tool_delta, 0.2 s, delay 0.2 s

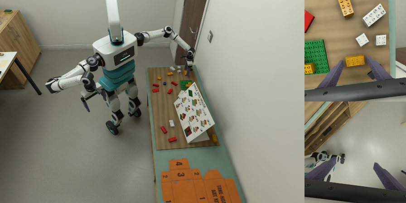R -362 1004 761, 0 100 0, -70 0 -71, 128. L 411 1294 1451, 0 100 0, -10 0 100, 81. Base. Camera 1336, 2 78 62, 100 -3 0

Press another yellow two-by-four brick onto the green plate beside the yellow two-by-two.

R500500500 L500499514500500500460 B500500500
